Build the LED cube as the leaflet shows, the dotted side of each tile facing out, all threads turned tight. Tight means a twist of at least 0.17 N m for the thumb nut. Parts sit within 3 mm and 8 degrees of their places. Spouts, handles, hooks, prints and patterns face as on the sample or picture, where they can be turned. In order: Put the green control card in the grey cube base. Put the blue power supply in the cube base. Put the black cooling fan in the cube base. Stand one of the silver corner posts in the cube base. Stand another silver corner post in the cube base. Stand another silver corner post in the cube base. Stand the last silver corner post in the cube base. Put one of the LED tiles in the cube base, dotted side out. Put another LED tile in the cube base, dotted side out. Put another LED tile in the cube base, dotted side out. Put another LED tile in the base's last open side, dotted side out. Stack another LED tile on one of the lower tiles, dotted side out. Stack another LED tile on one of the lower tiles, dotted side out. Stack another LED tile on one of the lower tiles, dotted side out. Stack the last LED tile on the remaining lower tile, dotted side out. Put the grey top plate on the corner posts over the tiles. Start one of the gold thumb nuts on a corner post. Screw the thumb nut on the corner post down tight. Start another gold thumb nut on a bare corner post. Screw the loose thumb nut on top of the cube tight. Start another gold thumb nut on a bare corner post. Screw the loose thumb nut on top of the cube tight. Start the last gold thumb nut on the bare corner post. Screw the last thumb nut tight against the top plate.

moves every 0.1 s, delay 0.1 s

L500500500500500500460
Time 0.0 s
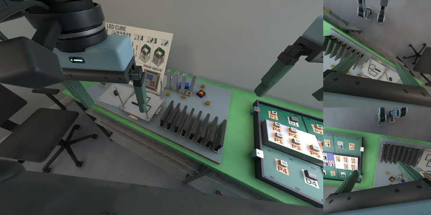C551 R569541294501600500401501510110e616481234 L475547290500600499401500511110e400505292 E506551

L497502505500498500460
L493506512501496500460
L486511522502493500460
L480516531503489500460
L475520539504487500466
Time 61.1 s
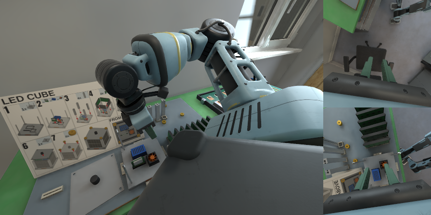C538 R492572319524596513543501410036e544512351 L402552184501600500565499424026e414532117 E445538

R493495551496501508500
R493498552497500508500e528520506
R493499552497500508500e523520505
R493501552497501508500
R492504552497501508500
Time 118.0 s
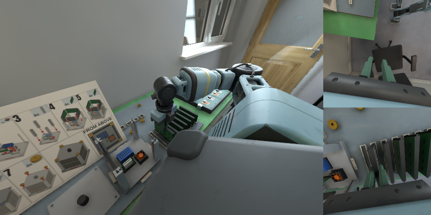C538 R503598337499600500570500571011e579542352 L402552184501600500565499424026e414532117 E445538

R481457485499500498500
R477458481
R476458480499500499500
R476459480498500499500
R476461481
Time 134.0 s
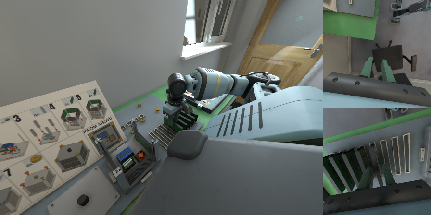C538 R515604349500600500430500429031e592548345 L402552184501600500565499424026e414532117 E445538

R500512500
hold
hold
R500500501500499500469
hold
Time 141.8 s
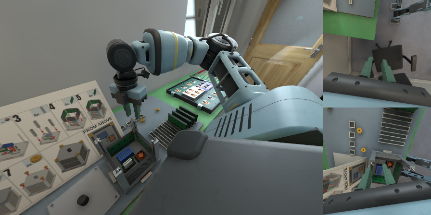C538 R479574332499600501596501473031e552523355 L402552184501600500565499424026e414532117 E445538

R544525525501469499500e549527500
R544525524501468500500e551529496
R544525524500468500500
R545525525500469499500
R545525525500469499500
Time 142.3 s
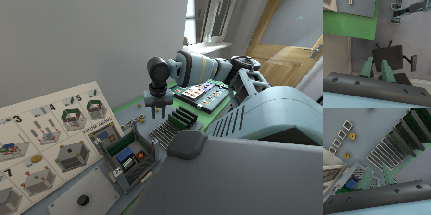C538 R502588345499600500595501530031e579538352 L401552184501600500565499424026e414532116 E445538

R542523523501470499500
R538521521501472500500
R531517517500477500500
R522513512500484499500
R513507507501491499500
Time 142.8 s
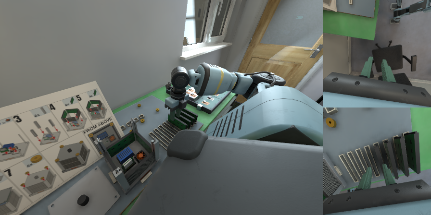C538 R520598355500600500573500569031e596548343 L401552184501600500565499424026e414532116 E445538

R505503503500496500500
hold
hold
hold
R500508500
R500516500
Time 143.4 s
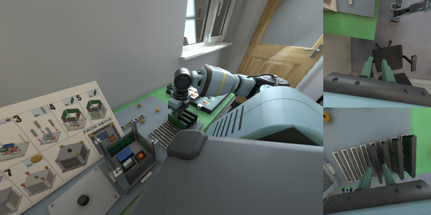C538 R521599356500600500570500571031e597549342 L401552184501600500565499424026e414532117 E445538

R501521499
R500519499
R500512500
hold
hold
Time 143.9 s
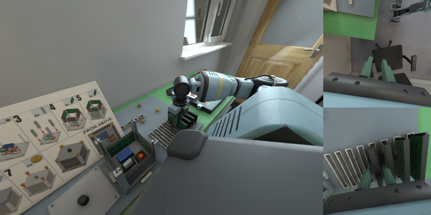C538 R521607355500600500570500571031e597549342 L402552184501600500565499424026e414532117 E445538

R500499500500500500469
hold
hold
hold
hold
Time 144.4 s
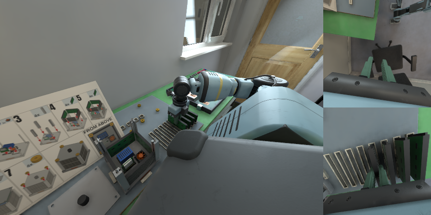C538 R521607355500600500570500571011e597549342 L401552184501600500565499424026e414532117 E445538

hold
R500492500
R499482499
R497468496500503500500
R494458491500507500500
R488456481499514499500
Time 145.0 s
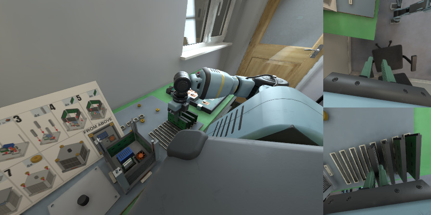C538 R521597354499600500572500569011e596548342 L401552184501600500565499424026e414532116 E445538

R482460472499521499500
R477464465499526499500
R475468462499529500500
R474469460498530500500e468477515
R474469460498530500500
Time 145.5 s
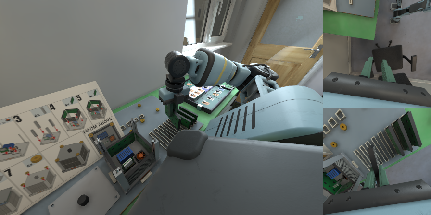C538 R510577338500600500595500532011e583538350 L402552184501600500565499424026e414533117 E445538

R474470460498530500500
R473469460499530500500
R474469460499530500500
R474469460498530501500e460465498
R474470461498530501500e461466495
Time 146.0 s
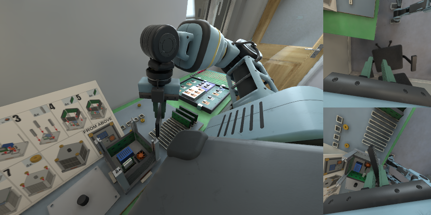C538 R497560317499600499598500478011e562519353 L402552184501600500565499424026e414532117 E445538

R474473461498530501500e461465490
R474486461499530500500
R476504464499527500500
R485525477499518501500
R494540491499508501500e487509504
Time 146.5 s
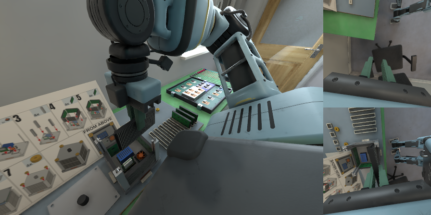C538 R484554297497600498574501433011e544504347 L402552184501600500565499424026e414532117 E445538

R499537499
R500526501
R500512500
hold
R500500500
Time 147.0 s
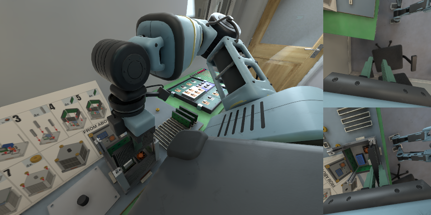C538 R483568296496600498571501430011e541508349 L402552184501600500565499424026e414532117 E445538

hold
R500501500
R500503500
R500506500
R500507500
R500506500
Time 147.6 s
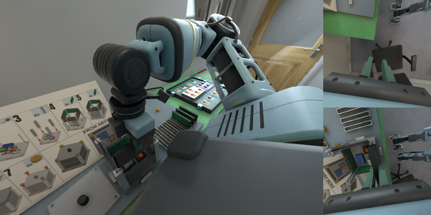C538 R483570296496600498571501430011e541509350 L402552184501600500565499424026e414532117 E445538

R501505501
R503504502
R502505501
R501506500
R499507500502500498500
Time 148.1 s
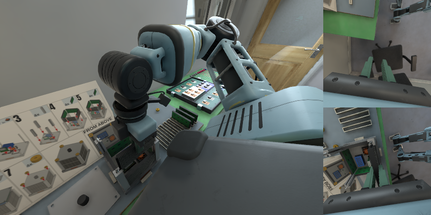C538 R484573296496600497571501430011e541510350 L402552184501600500565499424026e414532117 E445538

R498506499503500497500
hold
hold
hold
R500508500501500499500
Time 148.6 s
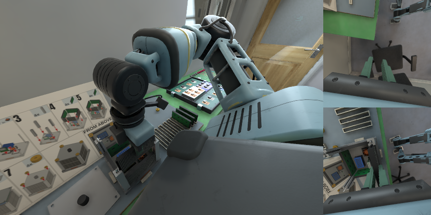C538 R483574296499600500571501430011e538509349 L402552184501600500565499424026e414532117 E445538

R499516499e491507502
R499523499501500499500
R500526500
R501522500
R500514500
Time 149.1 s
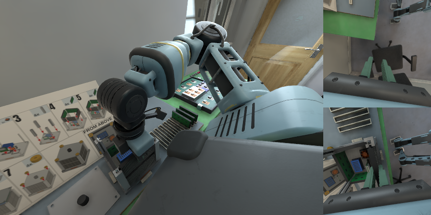C538 R483585296500600501571501430011e533513350 L402552184501600500565499424026e414532117 E445538

R500507500
R500502500
hold
hold
R501501500500500500517
hold
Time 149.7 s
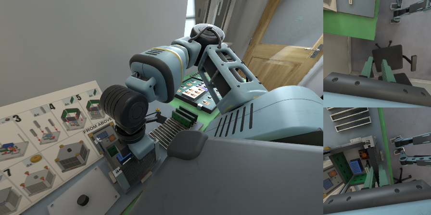C538 R483587296500600501571501430013e533514351 L402552184501600500565499424026e414532117 E445538

hold
hold
R500495500
R499487500
R500474501e507492497
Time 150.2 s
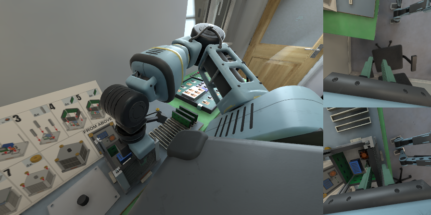C538 R483584296500600501571501430028e534513350 L402552184501600500565499424026e414532117 E445538

R500460501500501500500e512487496
R507459510500507500503e524489498
R517471525500517500500e539500503
R526490537500525500500e550515508
R530508543500529499500
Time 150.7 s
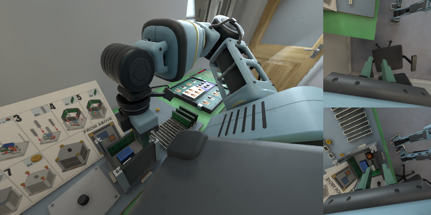C538 R488569303500600501559501419031e545510350 L402552184501600500565499424026e414532117 E445538

R531518545500531499500
R531521545500531500500
R532521544501530500500
R532521544501531499500
R531521545501531499500
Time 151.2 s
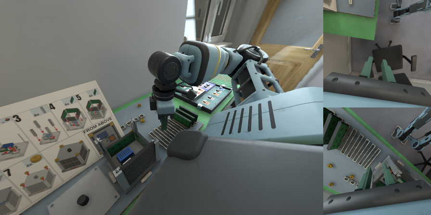C538 R506579328500600500501500400031e579532351 L402552184501600500565499424026e414532117 E445538

R531521545501531500500
R532521545501531500500
R532521545501531500500
R530522543501529500500e524526482
R528522539501526500500
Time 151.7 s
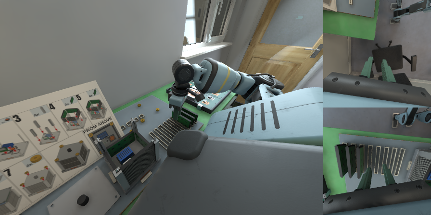C538 R522591351499600500448499415031e597552342 L402552184501600500565499424026e414532117 E445538

R522520530501521499500
R514517520501513499500
R507513511501507500500
hold
hold
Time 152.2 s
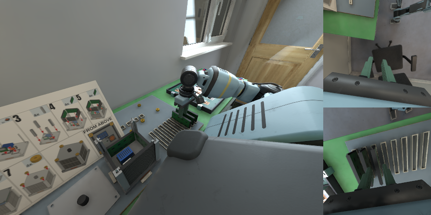C538 R529598360499600500430500429031e601556337 L402552184501600500565499424026e414532117 E445538

hold
hold
R497508502
R495516504
R496520503
R499519502
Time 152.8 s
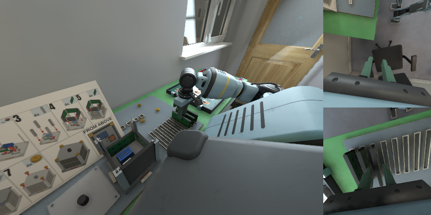C538 R527602361500600501430500429031e601556338 L402552184501600500565499424026e414532117 E445538

R500513500
hold
hold
R500499500500500500469
hold
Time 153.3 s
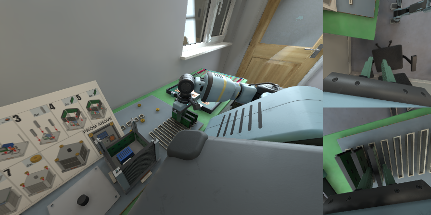C538 R527607361500600501430500429028e601556338 L402552184501600500565499424026e414532117 E445538

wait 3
R500500500
hold
hold
R500491500
R498481499
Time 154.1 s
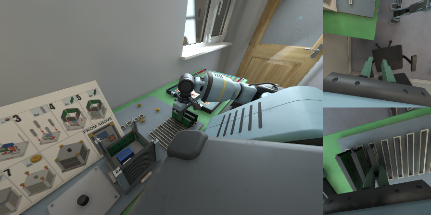C538 R527606361500600500430500429011e601556338 L402552184501600500565499424026e414532117 E445538

R490472491
R480467481500500499500
R470466473
R464469468499500499500
R462470467498500499500
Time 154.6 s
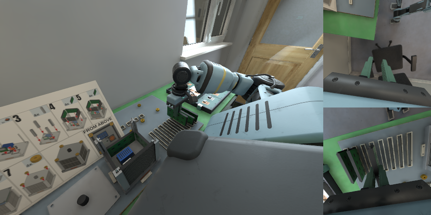C538 R518591353501600501430501429011e595550343 L402552184501600500565499424026e414532117 E445538

R463470466
R463470465e460462514
R462471465498500500500
R462472465
R462471466498500499500
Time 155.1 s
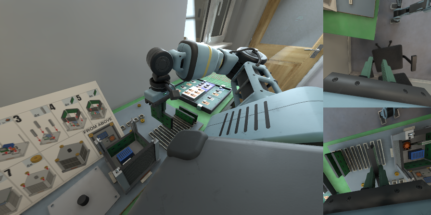C538 R496574333503600499430501429011e569525353 L402552184501600500565499424026e414532117 E445538

R464472467
R467477470
R478493480499500500500
R490508491
R498510498
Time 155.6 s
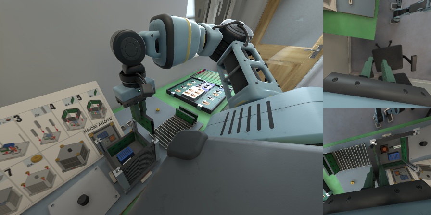C538 R483567321504600498430501429011e552512351 L402552184501600500565499424026e414532117 E445538

R500504500
hold
hold
R500504500e500505502
R500507500
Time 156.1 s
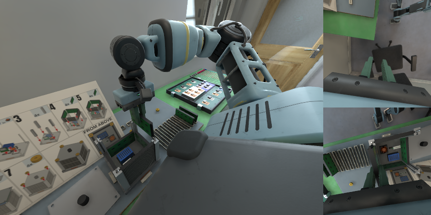C538 R483568321504600497430501429011e551513351 L402552184501600500565499424026e414532117 E445538

R500507500
R500505501
R499505501
R498504502
R499505501
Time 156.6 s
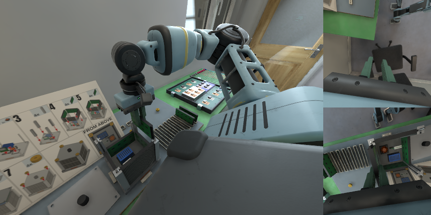C538 R482571321504600497430501429011e551514352 L402552184501600500565499424026e414532117 E445538

R500506500501500501500
R500507500502500502500
R501506499503500503500
hold
hold
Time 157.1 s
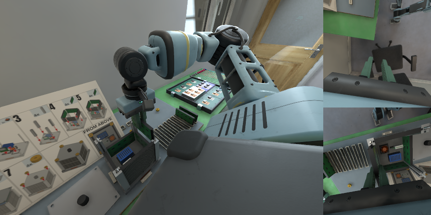C538 R483574321501600500430501429011e552515352 L402552184501600500565499424026e414532117 E445538

hold
R500507500500500501500
R501516500501500501500
R501524500
R500526499
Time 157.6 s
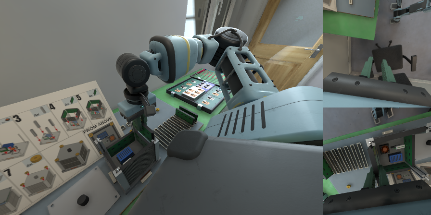C538 R483580321500600501430501429011e552516353 L402552184501600500565499424026e414532117 E445538

R500522499e497510504
R500514500
R500507500
hold
hold
hold
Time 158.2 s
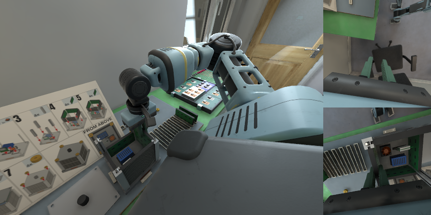C538 R483587321500600501430501429011e550519354 L402552184501600500565499424026e414532117 E445538

R501501500500500500517
hold
R500501500
hold
R500496500
R500488500
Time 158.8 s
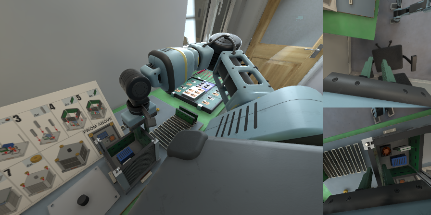C538 R483587320500600501430501429028e550519354 L402552184501600500565499424026e414532117 E445538

R500476501
R502463502
R511469510500500500503
R525492524e534516501
R535512534e545533503
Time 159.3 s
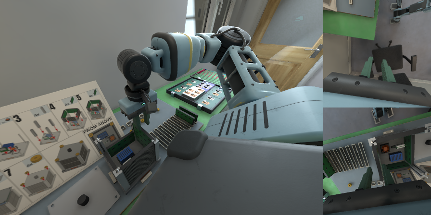C538 R486574324500600502430501429031e560518353 L402552184501600500565499424026e414532117 E445538

R538520537
R538520536
R538519535
R538519535
R538520536
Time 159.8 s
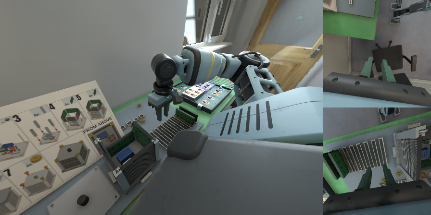C538 R504583340500600501430500429031e580534351 L402552184501600500565499424026e414532117 E445538

R538520536
R538520536
R537519534
R535518532500500499500e520519483
R529514527e515514486
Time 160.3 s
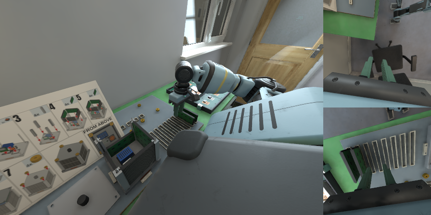C538 R525594360499600500430500428031e600555339 L402552184501600500565499424026e414532117 E445538

R521510520e511508490
R512506512e504506495
R505503505e502502498
hold
hold
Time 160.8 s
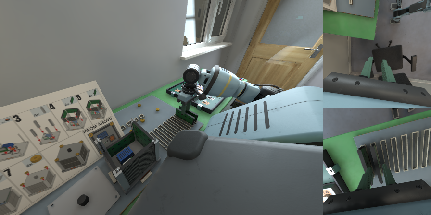C538 R533598368500600500430500428031e602558336 L402552184501600500565499424026e414532117 E445538

hold
hold
R500508500
R500517500
R500521500
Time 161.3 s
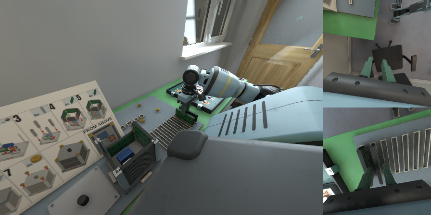C538 R533602368500600500430500428031e603558336 L402552184501600500565499424026e414532117 E445538

R500519500
R500511499
hold
R500500500
R500500500500500500469
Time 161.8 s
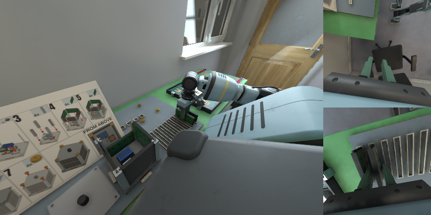C538 R533607368500600500430500428031e603559336 L402552184501600500565499424026e414532117 E445538

hold
hold
hold
hold
hold
R500492500
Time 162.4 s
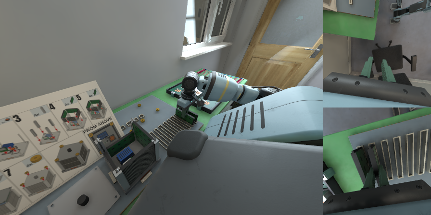C538 R533607367500600500430500428011e603559336 L402552184501600500565499424026e414532117 E445538

R500482500
R499468500
R498457499500499500500
R493451495500495500500
R485452490500491499500
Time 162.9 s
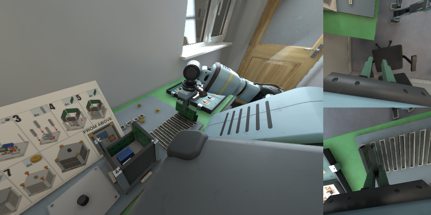C538 R532589367500600501432500426011e600556338 L402552184501600500565499424026e414532117 E445538

R473460484500485499500
R463469478499479499500
R458478474499475499500
R456483472499474499500
R455485471499473500500
